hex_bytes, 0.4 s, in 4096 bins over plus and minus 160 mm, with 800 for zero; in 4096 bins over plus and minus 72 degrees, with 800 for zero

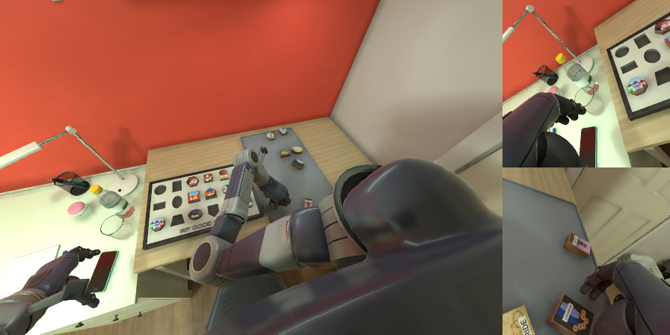R 99 626 326, 3 100 -1, 92 -3 -40, 55, tips 15 12 125, 23 82 125, 6 82 125, -10 41 66, -21 39 60. L -385 487 43, 0 100 1, 51 0 -86, 96, tips 15 12 123, 21 -106 124, 4 -106 125, -13 -107 122, -28 -104 102. Base. Head -31 52. Camera 673, 0 79 62, 100 0 0

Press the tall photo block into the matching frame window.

8077FE88D8008008007BE7FF8348008007C18007FF7BC801800800800800800800800800800800800800000800800800800800800800800800800800800800800800800800800800800
